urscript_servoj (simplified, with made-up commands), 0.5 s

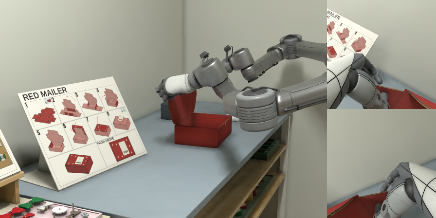R joints 73 71 -81 123 18 -53 156, 709 -171 953, 48 66 -58, 81 -59 0, 16, tips 16 27 123, 18 71 124, 7 47 80, -11 44 71. L joints 60 59 -60 118 24 -57 136, 727 119 957, 41 -71 -57, -86 -50 0, 11, tips 17 -32 122, 18 -70 124, 7 -47 80, -11 -44 71. Torso joints 567. Camera 222 1728 1259, 30 -93 -21, -95 -31 0
right: servoj([1.2689, 1.2471, -1.4183, 2.1431, 0.3209, -0.9183, 2.7150])
right: rq_move(217)
right: set_thumb([0.016, 0.027, 0.123])
right: set_index([0.018, 0.071, 0.124])
right: set_middle([0.007, 0.047, 0.080])
right: set_ring([-0.011, 0.044, 0.071])
left: servoj([1.0413, 1.0254, -1.0385, 2.0616, 0.4206, -1.0030, 2.3727])
left: rq_move(229)
left: set_thumb([0.017, -0.032, 0.122])
left: set_index([0.018, -0.070, 0.124])
left: set_middle([0.007, -0.047, 0.080])
left: set_ring([-0.011, -0.044, 0.071])
set_torso([0.567])

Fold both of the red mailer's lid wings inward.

right: rq_move(249)
right: set_thumb([0.018, 0.037, 0.123])
right: set_index([0.019, 0.062, 0.124])
left: rq_move(247)
left: set_thumb([0.017, -0.035, 0.122])
left: set_index([0.019, -0.061, 0.124])
